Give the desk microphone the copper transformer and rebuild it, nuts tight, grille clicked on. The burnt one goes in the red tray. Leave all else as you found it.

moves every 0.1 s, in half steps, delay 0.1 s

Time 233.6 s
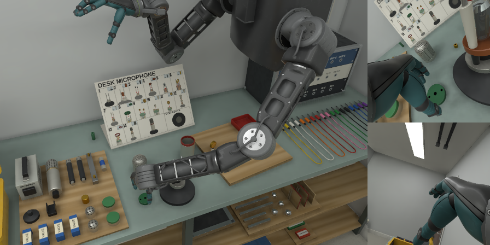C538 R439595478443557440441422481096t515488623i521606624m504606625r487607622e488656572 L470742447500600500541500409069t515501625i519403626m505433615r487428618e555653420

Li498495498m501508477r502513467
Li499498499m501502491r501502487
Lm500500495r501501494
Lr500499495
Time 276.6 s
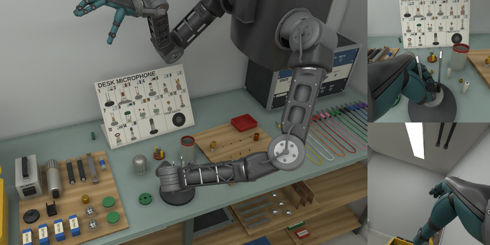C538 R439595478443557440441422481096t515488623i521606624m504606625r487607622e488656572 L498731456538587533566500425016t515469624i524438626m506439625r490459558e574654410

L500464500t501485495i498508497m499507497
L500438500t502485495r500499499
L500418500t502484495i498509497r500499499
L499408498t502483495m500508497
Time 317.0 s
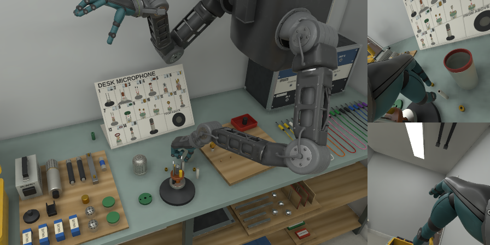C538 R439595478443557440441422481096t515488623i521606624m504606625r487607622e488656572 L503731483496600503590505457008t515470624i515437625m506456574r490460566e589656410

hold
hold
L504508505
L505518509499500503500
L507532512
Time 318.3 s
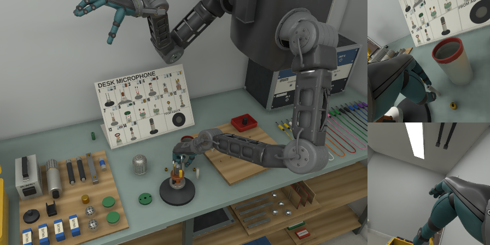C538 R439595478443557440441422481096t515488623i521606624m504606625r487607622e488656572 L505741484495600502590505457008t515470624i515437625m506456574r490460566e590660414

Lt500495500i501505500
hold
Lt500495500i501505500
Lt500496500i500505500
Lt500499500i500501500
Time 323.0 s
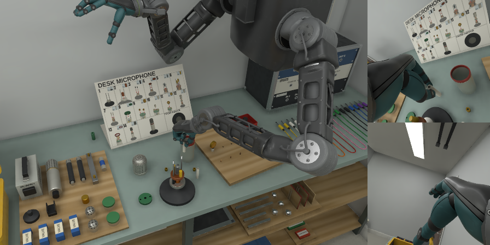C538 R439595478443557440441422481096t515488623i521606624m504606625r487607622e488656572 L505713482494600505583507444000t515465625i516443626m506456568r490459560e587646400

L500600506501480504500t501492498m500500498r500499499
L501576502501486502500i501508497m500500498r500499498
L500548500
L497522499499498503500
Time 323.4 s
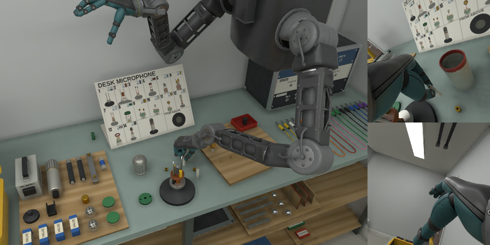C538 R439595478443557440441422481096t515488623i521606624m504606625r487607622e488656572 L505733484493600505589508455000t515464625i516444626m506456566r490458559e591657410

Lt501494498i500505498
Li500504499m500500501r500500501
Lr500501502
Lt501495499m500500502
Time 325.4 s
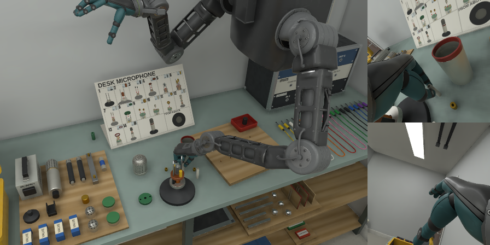C538 R438595478443557440441421481096t515488623i521606624m504606625r487607622e488656572 L505741484492600504589509456000t516464624i516443626m506456567r490459560e591660414

L500496500
hold
hold
hold
Lt501497500i501504499
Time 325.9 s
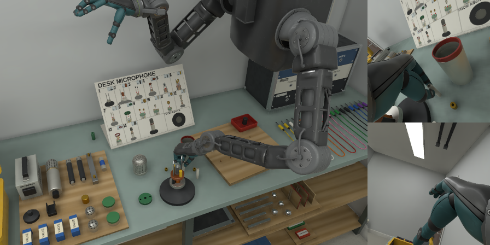C538 R439595478443557440441422481096t515488623i521606624m504606625r487607622e488656572 L505741484492600504589509456000t515463624i516443626m506456568r490459561e591660413

Lt500499500i500501500
Lt500501500i500499500
Lt500503500i500497500
Lt500505500i499495500
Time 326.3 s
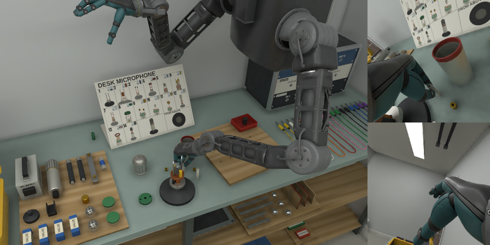C538 R439595478443557440441422481096t515488623i521606624m504606625r487607622e488656572 L505741484492600504589509456001t514465624i516442626m506456568r490459561e591660413

Lt500506500i499493500m500500502r500501502
Lt500503500i499495500m500501504r500501504
Li500498500m500501505r500501504
L500498500r500500503
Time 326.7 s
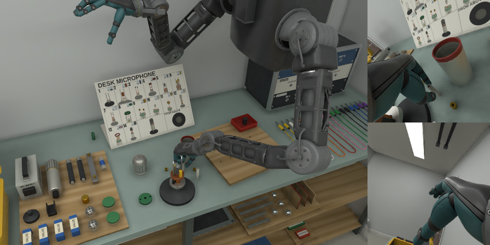C538 R439595478443557440441422481096t515488623i521606624m504606625r487607622e488656572 L505741484492600504589509456009t514470624i515436626m507456571r490460563e591660413

L500486500m500500502r500500502
L499472498m500500502
L497452497499500496500
L494442496498500494500
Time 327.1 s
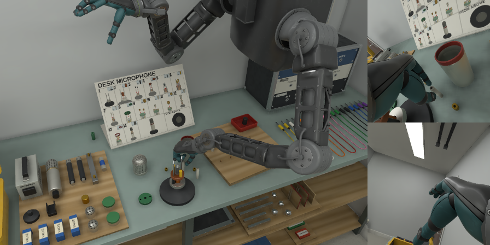C538 R439595478443557440441422481096t515488623i521606624m504606625r487607622e488656572 L505735484493600504589508456008t515470624i515436626m507457574r490460566e591658411

L489456494498500494500
L490484491498498494500
L492506495
L497514499
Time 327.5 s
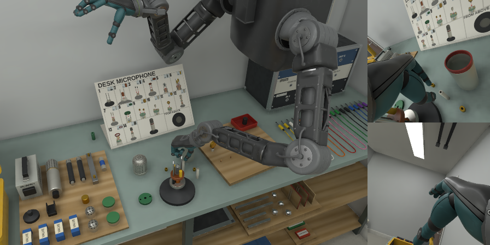C538 R439595478443557440441422481096t515488623i521606624m504606625r487607622e488656572 L503730482496600502590505457008t515470624i515436626m507457574r490460566e589656409

L500512500
hold
hold
hold
L504508505
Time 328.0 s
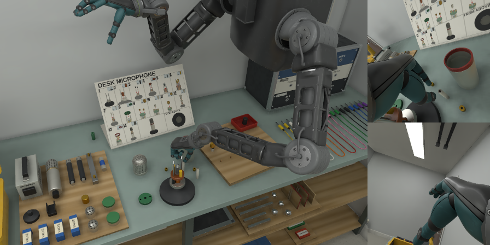C538 R439595478443557440441422481096t515488623i521606624m504606625r487607622e488656572 L503732482496600502590505457008t515470624i515436626m507457574r490460566e588657410

L508518510
L509530512499502503500
L508538510
L505536507
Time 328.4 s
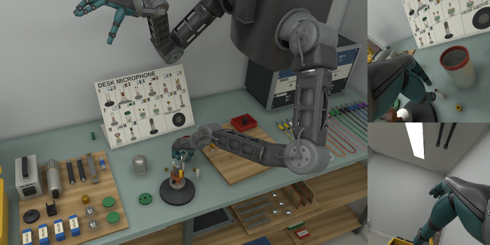C538 R439595478443557440441422481096t515488623i521606624m504606625r487607622e488656572 L504735484496600502590505457008t515470624i515436626m507457574r490460566e589658412

L501526504
hold
L499504498
hold
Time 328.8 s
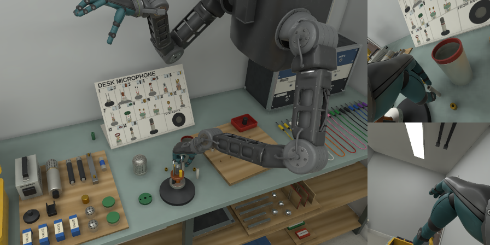C538 R439595478443557440441422481096t515488623i521606624m504606625r487607622e488656572 L505741485495600502590505456008t515470624i515436626m507457574r490460566e590660414

hold
L503500501
hold
hold
hold
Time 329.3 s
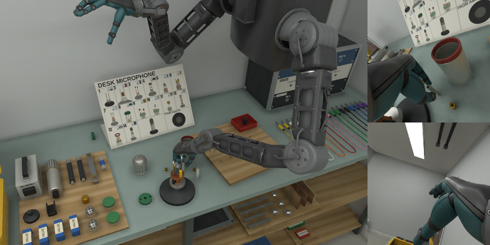C538 R439595478443557440441422481096t515488623i521606624m504606625r487607622e488656572 L505741485495600502590505456008t515470624i515436626m507457574r490460566e590660414

hold
Lt500495500i500507500
hold
Lt501495500i501508499
Lt500495500i501508499
Lt501497499i501505499
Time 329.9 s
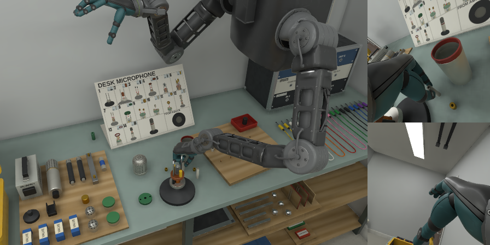C538 R439595478443557440441422481096t515488623i521606624m504606625r487607622e488656572 L505741485495600502590505456001t515466625i516443626m507457574r490460566e590660414

Lt501493498i501507498m500500497r500500498
Lt501493497i501507497r500500497
Lt500491497i501509497m500500497
Lm500500497r500500497
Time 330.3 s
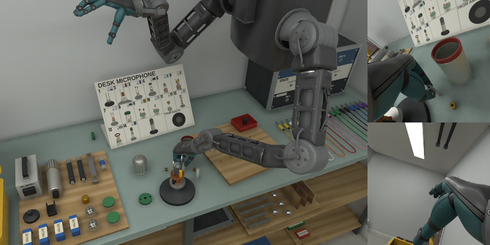C538 R439595478443557440441422481096t515488623i521606624m504606625r487607622e488656572 L505741485495600502590505456000t515465624i516445626m507457572r490460563e590660414

hold
Lt501493498i501507498m500500497r500500497
L500498500t501494499i501506499m500500497r500499498
L500486500m500499498
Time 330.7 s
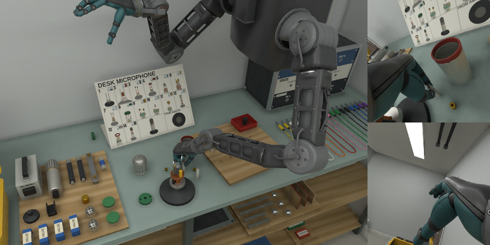C538 R439595478443557440441422481096t515488623i521606624m504606625r487607622e488656572 L505741485495600502590505456000t514465624i516445626m507457569r490460561e590660414

L501468497i501507498
L500442494500506500500m500500501
L499420487500512500500e484456453
L497404480500518500500
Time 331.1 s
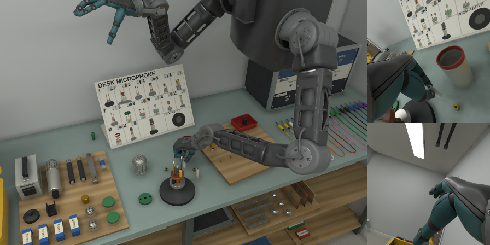C538 R439595478443557440441422481096t515488623i521606624m504606625r487607622e488656572 L505732484495600502589506454000t514465625i516445626m507456568r490459560e590658412

L497400471499520498500
L498400467499522498500
L496400461501520497500t501492498
L494402457502520499500i501507498m500500499
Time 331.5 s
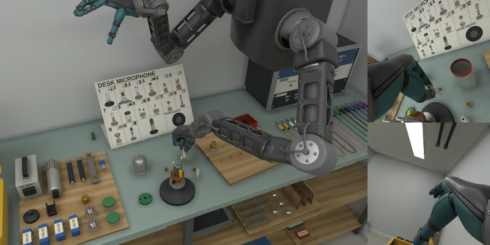C538 R439595478443557440441421481096t515488623i521606624m504606625r487607622e488656572 L504710477495600502580505441000t515465625i516445626m507456568r490459560e586642397

L495404453500522500500t502491497i502508497m500499498r500499499
L496410450500522500500i502509497
L493416447499520498500m500499498r500499498
L494438451501516497500t501492498i501509497
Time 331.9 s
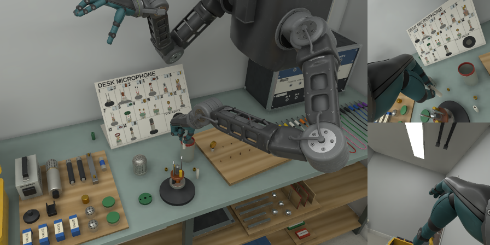C538 R439595478443557440441421481096t515488623i521606624m504606625r487607622e488656572 L503693468495600503572505431000t515464624i517445626m507455566r490458559e587630390

L494464455502512499500
L497502469502508499500
L497528480500506500500t501494498i501507498
L500538494499504498500i501506498m500501501r500500501
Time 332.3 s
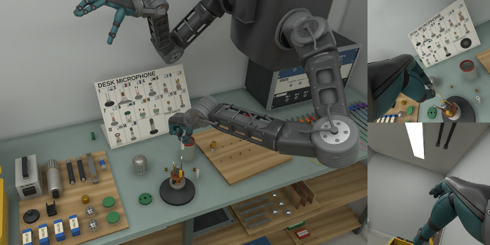C538 R439595478443557440441422481096t515488623i521606624m504606625r487607622e488656572 L502688460496600504567506426000t515465625i516445626m507455565r490458558e589622387

L499530498m500501502r500501502
hold
L500504500t500494499
hold
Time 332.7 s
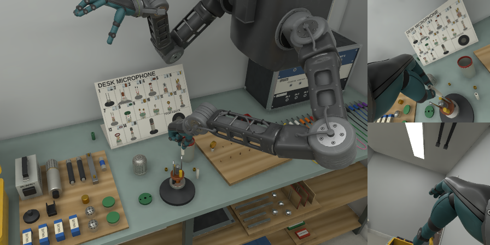C538 R439595478443557440441422481096t515488623i521606624m504606625r487607622e488656572 L502693460497600504566505425000t515465624i516445626m507456567r490459559e589624388

hold
L498502501501500504500
L497506499505500507500
L497508497505500507500
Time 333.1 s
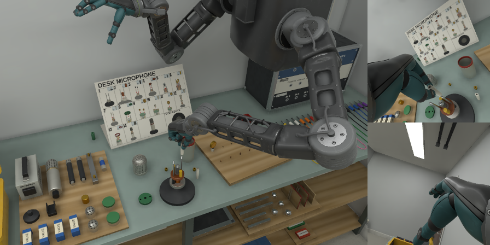C538 R439595478443557440441422481096t515488623i521606624m504606625r487607622e488656572 L501693460494600505565507425000t515465625i516445626m507456567r490459559e589624388

L497508499
L498508501
L500508500
L500506500
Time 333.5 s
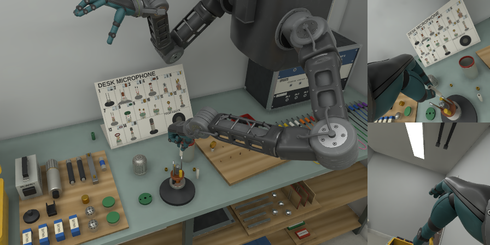C538 R439595478443557440441422481096t515488623i521606624m504606625r487607622e488656572 L501695460493600506565509425000t515465625i516445626m507456567r490459559e590625388

L500506500
L500506500
L500500500
hold
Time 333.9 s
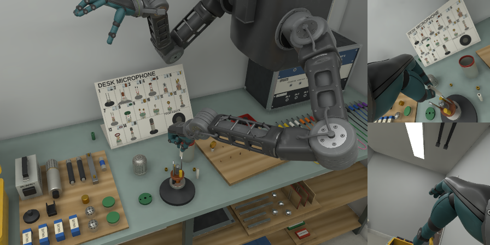C538 R438595478443557440441422481096t515488623i521606624m504606625r487607622e488656572 L501695459493600506565509425000t515465625i516445626m507456567r490459559e590625388

hold
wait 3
Lt502494498m500500501r500500501
L500498500
L500494500
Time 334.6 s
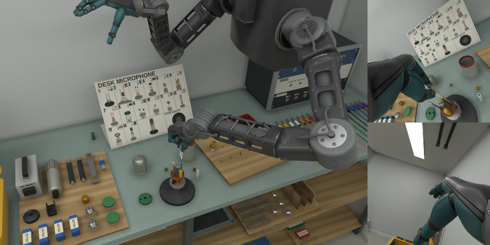C538 R439595478443557440441422481096t515488623i521606624m504606625r487607622e488656572 L501695460493600506565509425000t515465625i516445626m507456568r490459560e590625388

L500490500
L500490500
hold
hold
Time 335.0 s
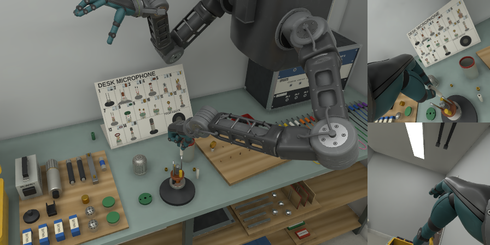C538 R439595478443557440441422481096t515488623i521606624m504606625r487607622e488656572 L501693460493600506565509425000t516465625i516445626m507456568r490459560e590625388

hold
L502500499
L503500497
L503502497
L501504497
L500506500
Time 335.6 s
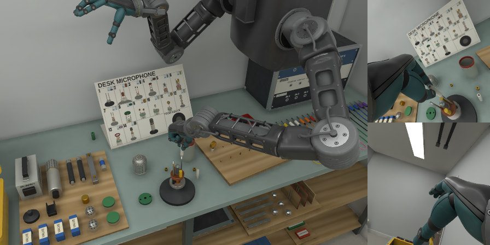C538 R439595478443557440441422481096t515488623i521606624m504606625r487607622e488656572 L501693459493600506565509425000t516465625i516445626m507456568r490459560e590624388

L500508500
L500508500
L500506500
L500504500
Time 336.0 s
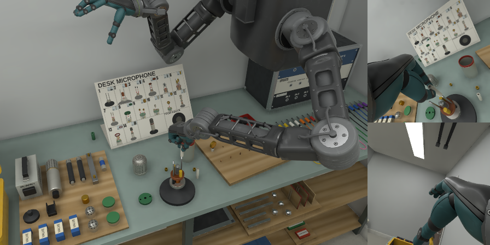C538 R439595478443557440441422481096t515488623i521606624m504606625r487607622e488656572 L501695459493600506565509425000t516465625i516445626m507456568r490459560e590625388

L500504500
L500506500
L500508500
L500510500
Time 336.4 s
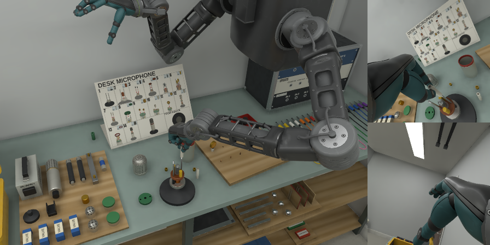C538 R439595478443557440441422481096t515488623i521606624m504606625r487607622e488656572 L501696459493600506565509425000t516465625i516445626m507456568r490459560e590625388

L500510500
L500510500
L500510500
L500508500
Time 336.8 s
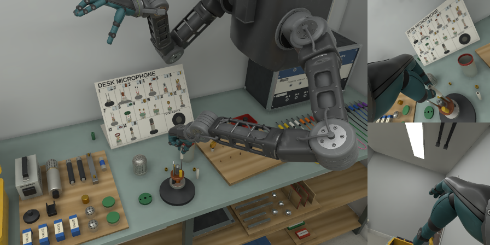C538 R439595478443557440441422481096t515488623i521606624m504606625r487607622e488656572 L501698459493600506565509425000t516465625i516445626m507456568r490459560e590626388

L500506500
hold
hold
hold
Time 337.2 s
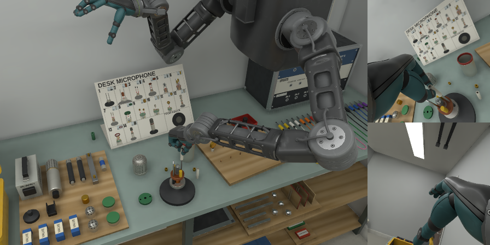C538 R439595478443557440441422481096t515488623i521606624m504606625r487607622e488656572 L501699459493600506565509425000t516465625i516445626m507456568r490459560e590626389

L500514500
L500530500t499494498
L500544500
L500550500
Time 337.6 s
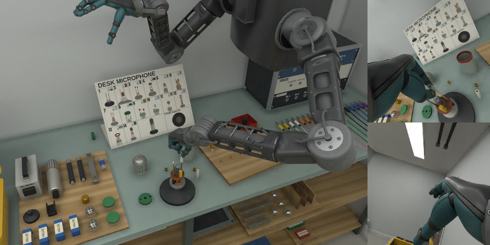C538 R439595478443557440441422481096t515488623i521606624m504606625r487607622e488656572 L501703459493600506565509425000t515465624i516445626m507456568r490459560e590628389

L500550500
L500544500
L500532500
L500520500
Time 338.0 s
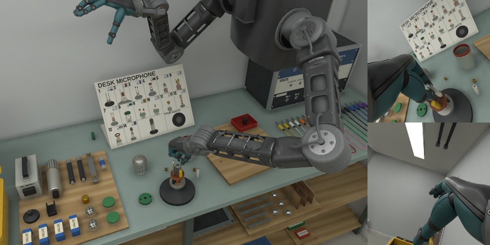C538 R439595478443557440441422481096t515488623i521606624m504606625r487607622e488656572 L501713459493600506565509425000t515464624i516445626m507456568r490459560e588632391

Lt502494499
L500502500
hold
hold
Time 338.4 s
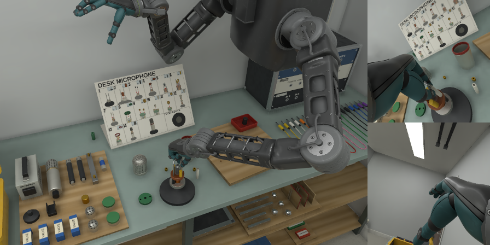C538 R439595478443557440441422481096t515488623i521606624m504606625r487607622e488656572 L501714459493600506565509425000t516465625i516445626m507456568r490459560e588633392

L500500500t500495499i500504499
Lt500498500i500501500
Lt500501500i500499500
Lt500504500i500497500
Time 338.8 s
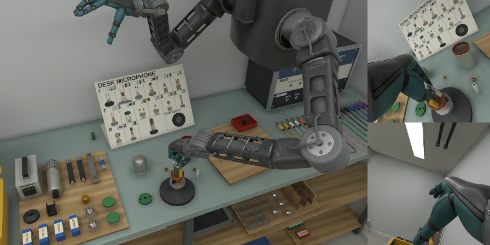C538 R439595478443557440441422481096t515488623i521606624m504606625r487607622e488656572 L501714459493600506565509425000t515465625i516443627m507456568r490459560e588633392

Lt500505499i500496499
Lt500507499i499492499m500500502r500501503
Lt500503499i499494499m500501503r500501504
Lt500501500i499497500m500501504r500501504
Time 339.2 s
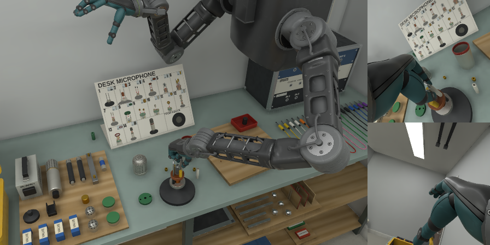C538 R439595478443557440441422481096t515488623i521606624m504606625r487607622e488656572 L501714459493600506565509425009t515471624i516438625m507456569r490459562e588633392

L500498500t500498500r500500503
L500484500m500500502
L500468500m499499502
L500446500
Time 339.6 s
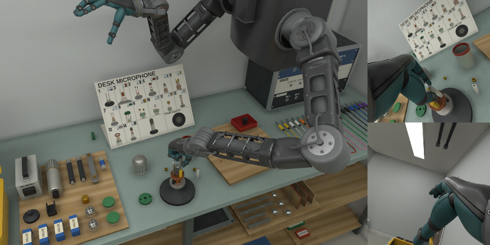C538 R439595478443557440441422481096t515488623i521606624m504606625r487607622e488656572 L502711459493600506565509425008t515470624i515436626m507457573r490460566e588632391

L503432501
L512436508m500500501
L525456520499498498500
L541488535
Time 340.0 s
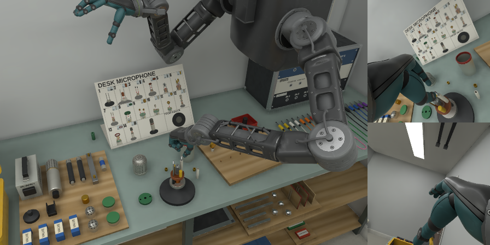C538 R438595478443557440441421481096t515488623i521606624m504606625r487607622e488656572 L503700460493600506565509425008t515470624i515436626m506456574r490460566e590628389

L554518546499498498500
L557554547499496496500
L548576542499496496500
L534594532499496498500e502544523
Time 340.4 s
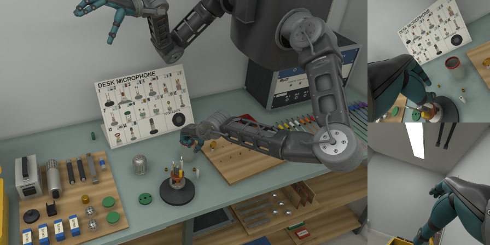C538 R439595478443557440441422481096t515488623i521606624m504606625r487607622e488656572 L513706469495600504567507426008t515470624i515437626m506457574r490460566e594630390

L523600521499496498500
L513596512499496498500
L507584506499498498500
L503558501
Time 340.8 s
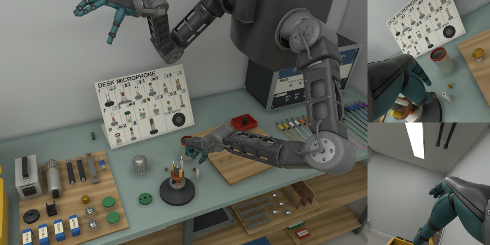C538 R439595478443557440441422481096t515488623i521606624m504606625r487607622e488656572 L518725473496600504569505428008t515470624i515437626m506457574r490460566e594639395

L500534500
L500514500
L502506499
hold
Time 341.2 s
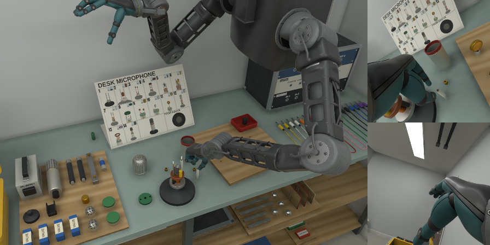C538 R439595478443557440441422481096t515488623i521606624m504606625r487607622e488656572 L518732473496600504569505428008t515470624i515437626m506457574r490460566e593643398

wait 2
L501508504500498500500
L503518507
L504532509
L501538508
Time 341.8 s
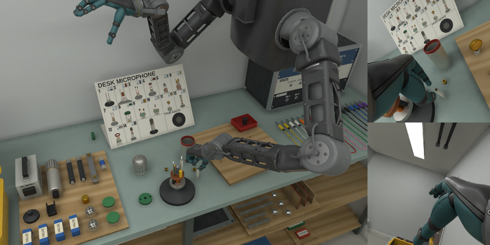C538 R439595478443557440441422481096t515488623i521606624m504606625r487607622e488656572 L519734474496600504570505429008t515470624i515437626m506457574r490460566e593645399

L501534504
L501524502
L500512500
hold
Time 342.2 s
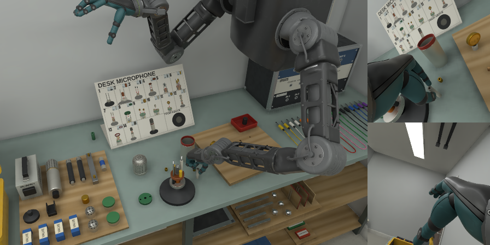C538 R439595478443557440441422481096t515488623i521606624m504606625r487607622e488656572 L519740475496600504570505429008t515470624i515437626m506457574r490460566e593647401

hold
hold
Lt500496500i501506500
hold
Li501506500
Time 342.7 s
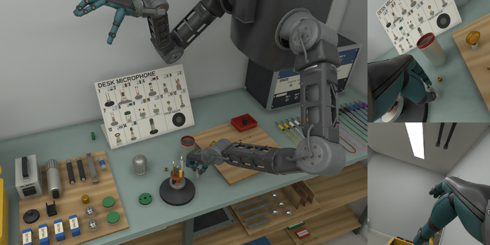C538 R439595478443557440441422481096t515488623i521606624m504606625r487607622e488656572 L519741475496600504570505429005t515468624i516439626m506457574r490460566e593648401

Lt500496500i501506500
Li500506500
Lt500499500i500503499
Lt501494498i501507497m500500497r500500498
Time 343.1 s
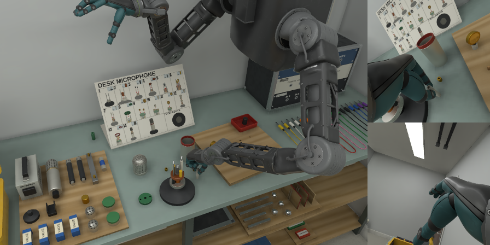C538 R439595478443557440441422481096t515488623i521606624m504606625r487607622e488656572 L519741475496600504570505429001t515466625i516444627m506457574r490460566e593648401

Lr500500497
Lt500490497i501508497m500500497
Lm500500497r500500497
Lm500500497r500500497
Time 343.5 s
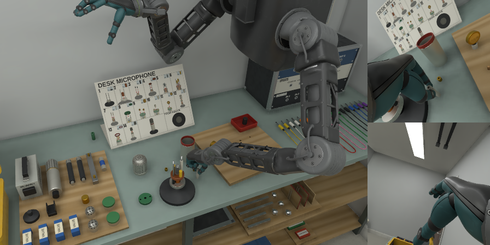C538 R439595478443557440441422481096t515488623i521606624m504606625r487607622e488656572 L519741475496600504570505429000t515465624i516444626m506456571r490460563e593648401

Lt501492498m500500497
Lm500500497r500500497
L500498500
L500482500m500500497r500499498
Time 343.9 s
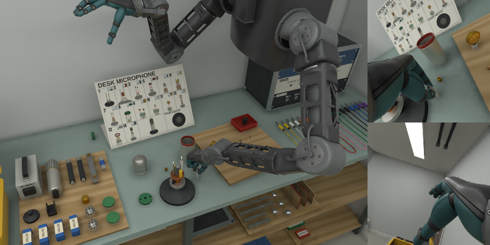C538 R439595478443557440441422481096t515488623i521606624m504606625r487607622e488656572 L519741475496600504570505429000t515465624i516445626m506456568r490459559e593648401

L499460498
L499430496
L496404495500502500500m500499499r500499499
L490390491
